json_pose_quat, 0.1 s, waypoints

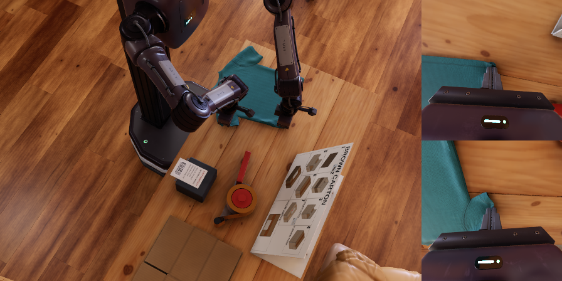R 348 -120 15, 0 0 -100, 20 -98 0, 1. L 542 -14 15, 0 0 -100, 20 -98 0, 1. Base. Camera 713 -864 1624, -21 36 -91, 86 51 0
{"right": {"position": [0.348, -0.120, 0.015], "rotation": [0.002, -0.995, -0.099, 0.002], "gripper": 0.001}, "left": {"position": [0.542, -0.014, 0.015], "rotation": [0.002, -0.995, -0.099, -0.001], "gripper": 0.001}, "base": [0.000, 0.000, 0.000]}

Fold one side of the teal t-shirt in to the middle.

{"right": {"position": [0.347, -0.114, 0.032], "rotation": [0.001, -0.995, -0.101, -0.004]}, "left": {"position": [0.542, -0.012, 0.024], "rotation": [0.002, -0.995, -0.102, -0.001], "gripper": 0.000}}
